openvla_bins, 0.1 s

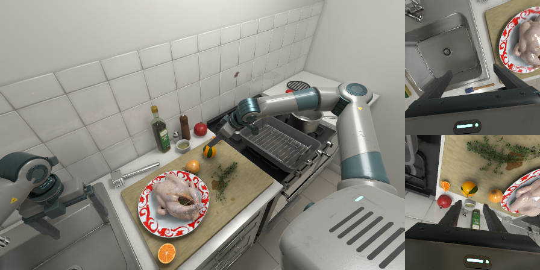R 58 22 889, -43 44 79, -52 59 -62, 66. L -370 268 577, 4 74 67, 88 -35 33, 126. Base. Camera 788, -4 -74 -67

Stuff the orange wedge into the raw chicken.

136 118 141 130 126 131 131 128 128 128 128 128 128 251 128 128 128
